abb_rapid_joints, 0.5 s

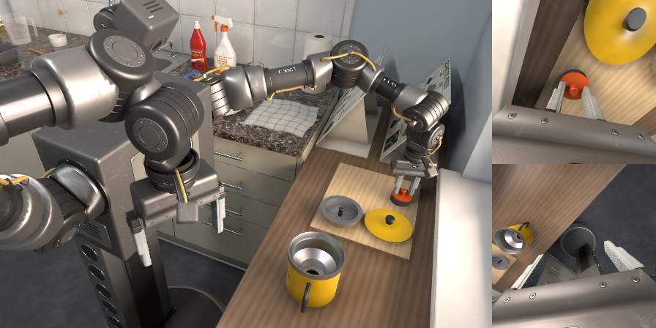R joints 153 34 -102 130 -72 55 -143, 327 -204 1198, 0 0 -100, -47 -88 0, 110. L joints 108 39 -131 64 -68 25 45, 607 477 904, 0 0 -100, -94 -35 0, 32. Torso joints 687. Base. Camera 592 -495 1629, -38 70 -60, 88 48 1
T_ROB_R: MoveAbsJ [153.4,34.0,-101.8,129.8,-72.3,55.2,-142.5], vmax, fine, tool0;
T_ROB_R: g_MoveTo 110.0;
T_ROB_L: MoveAbsJ [107.9,39.0,-131.4,64.5,-68.3,25.1,45.5], vmax, fine, tool0;
T_ROB_L: g_MoveTo 32.3;
Set_torso [686.6];
Set_base [0.0,0.0,0.0];

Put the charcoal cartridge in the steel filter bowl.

T_ROB_L: MoveAbsJ [107.7,39.0,-131.4,64.4,-68.2,25.0,45.5], vmax, fine, tool0;
T_ROB_L: g_MoveTo 0.3;
Set_base [-0.1,0.0,0.0];
